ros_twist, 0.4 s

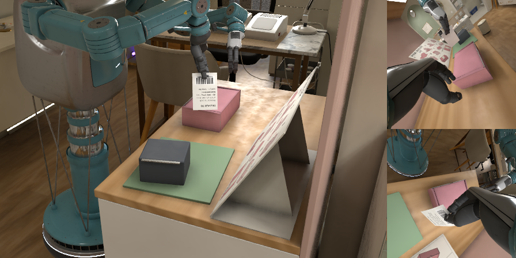R 548 -97 1020, 37 -29 -88, -34 84 -42, 0, tips 15 40 124, 21 51 126, 4 51 125. L 547 201 943, 7 -20 -98, -34 92 -21, 36, tips 15 -21 125, 21 -72 125, 4 -72 125. Base. Camera 980 -1252 1486, -33 82 -47, 93 38 1

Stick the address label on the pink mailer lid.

right_twist: {linear: {x: -0.002, y: 0.126, z: -0.005}, angular: {x: -0.01, y: -0.02, z: 1.39}}
right_gripper: {position: 0.000}
right_thumb: {thumb_x: 0.000, thumb_y: 0.000, thumb_z: 0.000}
right_index: {index_x: 0.000, index_y: 0.000, index_z: 0.000}
right_middle: {middle_x: 0.000, middle_y: 0.000, middle_z: 0.000}
left_twist: {linear: {x: 0.000, y: 0.000, z: 0.000}, angular: {x: 0.00, y: 0.00, z: 0.00}}
left_gripper: {position: 0.036}
left_thumb: {thumb_x: 0.000, thumb_y: 0.000, thumb_z: 0.000}
left_index: {index_x: 0.000, index_y: 0.000, index_z: 0.000}
left_middle: {middle_x: 0.000, middle_y: 0.000, middle_z: 0.000}
cmd_vel: {linear: {x: 0.000, y: 0.000}, angular: {z: 0.000}}
